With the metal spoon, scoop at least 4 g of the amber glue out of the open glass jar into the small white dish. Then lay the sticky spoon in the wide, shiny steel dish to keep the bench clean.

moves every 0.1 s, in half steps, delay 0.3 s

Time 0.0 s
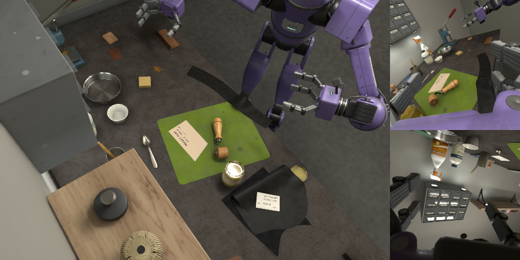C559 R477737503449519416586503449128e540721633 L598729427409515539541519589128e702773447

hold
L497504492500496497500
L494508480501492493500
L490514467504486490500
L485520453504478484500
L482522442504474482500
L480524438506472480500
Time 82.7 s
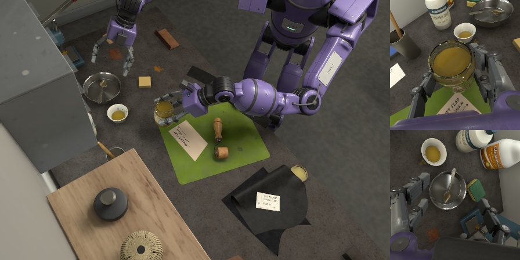C559 R441741459464587467408461500103e486700560 L495761419421561498497500600068e622750433

L575498437500490500500
L577498438500490500500e559512489
L577498438500490500500
L575500439500490500500
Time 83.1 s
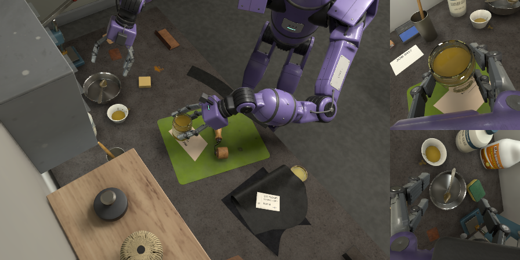C559 R441741459464587467408461500103e486700560 L511761405421561492490500600068e637752427

L575500439500490500500
L574498438500490500500
L574500438500490500500
L572502442500490500500
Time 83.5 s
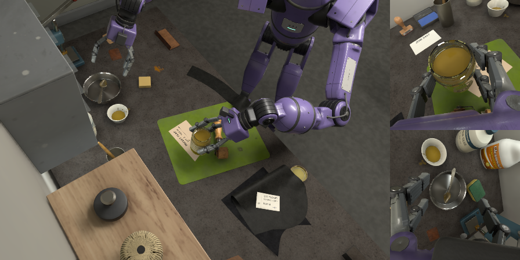C559 R441741459464587467408461500103e486700560 L528761392422561486483500598068e651754425

L564512451500492500500
L552520459500494500500
L540534472
L530540482500498500500
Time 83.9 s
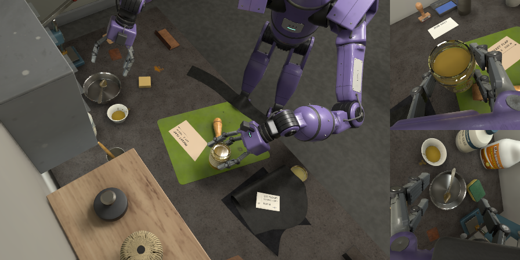C559 R441741459464587467408461500103e486700560 L544761379423561481475500597068e663754424

L520542489
L513536493
L507526499
L503516500
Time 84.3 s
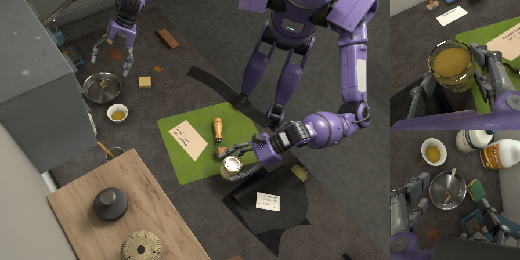C559 R441741459464587467408461500103e486700560 L554768372424561479473499596068e670756425

L501510501
L500508500
L500502500
hold
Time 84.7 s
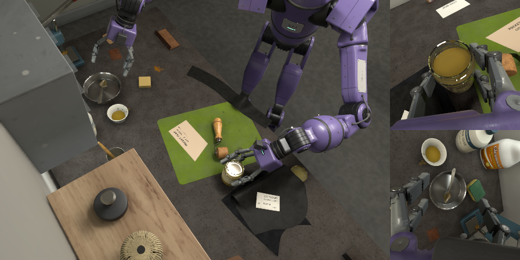C559 R441741459463587467408461500103e486700560 L555774371424561478472499596068e672759427

hold
L500500500500500500532
hold
hold
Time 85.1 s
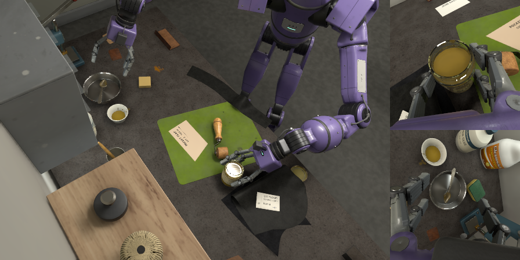C559 R441741459463587467408461500103e486700560 L555776371424561478472500596068e672759427

hold
hold
hold
hold
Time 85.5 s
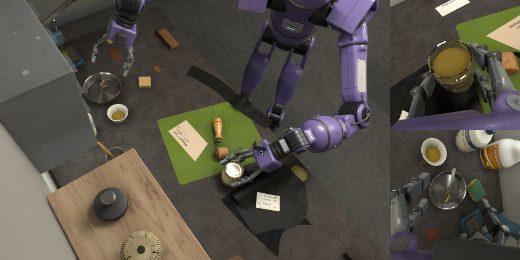C559 R441741459463587467408461500103e486700560 L555776371424561478472500596069e672759427

hold
hold
hold
hold
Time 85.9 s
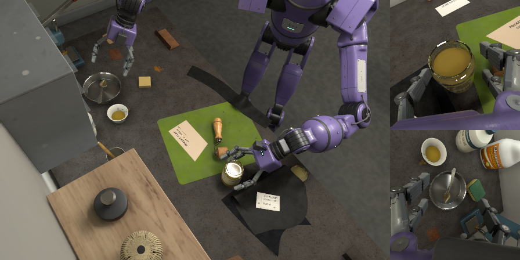C559 R441741459463587467408461500103e486700560 L555775371424561478472500596100e672759427

hold
hold
L508492503
L520480506
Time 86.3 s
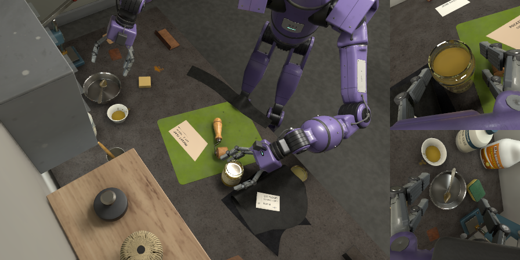C559 R441741459463587467408461500103e486700560 L555776371424561478472500596100e672759427

L534466509
L544456513
L551446514
L552438513e542480497
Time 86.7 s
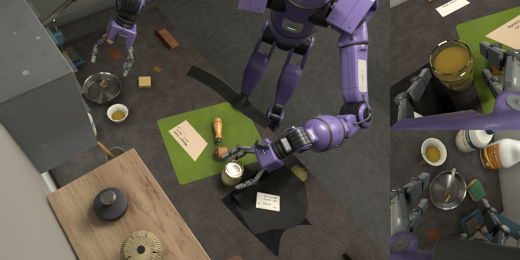C559 R441741459463587467408461500103e486700560 L557773371424561478472500596100e674759427

L549426513e537474494
L547416513
L544412510
L540414509
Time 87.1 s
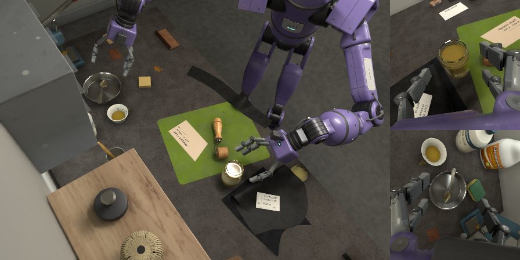C559 R441741459463587467408461500103e486700560 L568762374424561478472500596100e683755426

L533428507
L524448504
L513472501
L503490500
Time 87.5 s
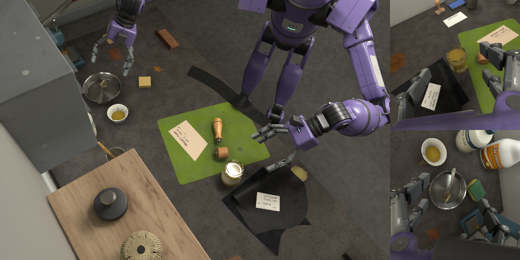C559 R441741459463587467408461500103e486700560 L578743377424561478472500596100e690747424

hold
hold
hold
hold
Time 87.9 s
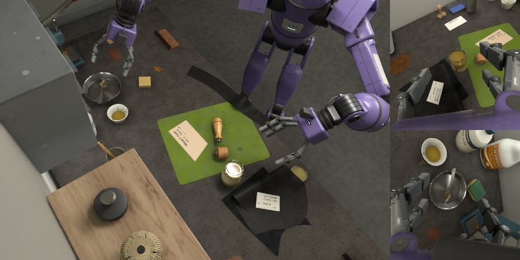C559 R441741459463587467408461500103e486700560 L581736377424561478472500596100e692742423

hold
L500500500
hold
hold
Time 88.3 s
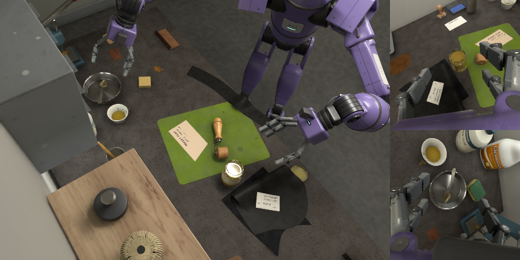C559 R441741459463587467408461500103e486700560 L581736377424561478472499596100e692743423

hold
hold
hold
hold
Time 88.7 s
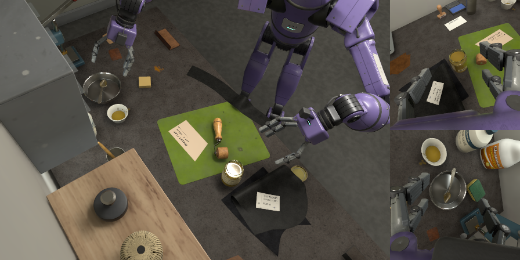C559 R441741459463587467408461500103e486700560 L581736377424561478472499596100e692743423

hold
hold
hold
hold
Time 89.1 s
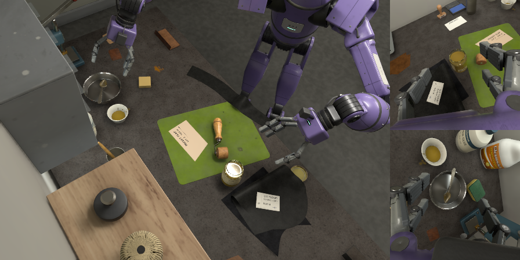C559 R441741459463587467408461500103e486700560 L581736377424561478472499596100e692743423

hold
hold
hold
hold
